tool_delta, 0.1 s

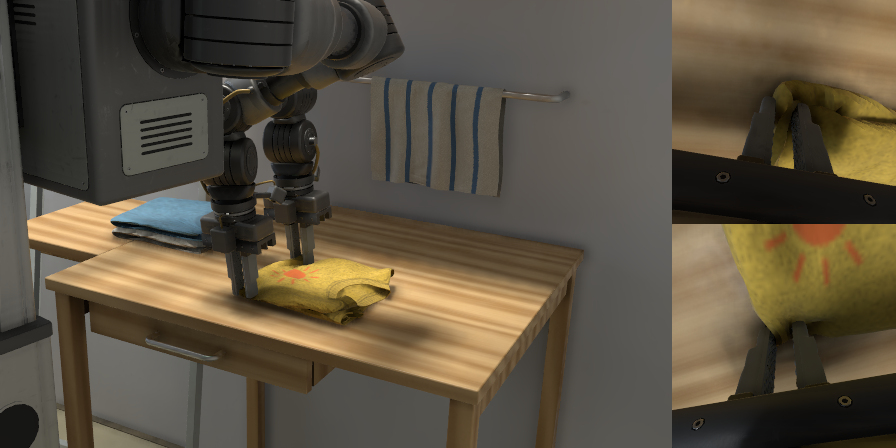R -131 505 1231, 11 99 4, 84 -7 -54, 16. L -46 504 1370, 11 99 -1, 83 -9 -55, 16. Base. Camera 524, 1 31 95, 100 -3 0

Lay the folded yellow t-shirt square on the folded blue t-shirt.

R500502501500499500495 L500502502501499500495 B500500500
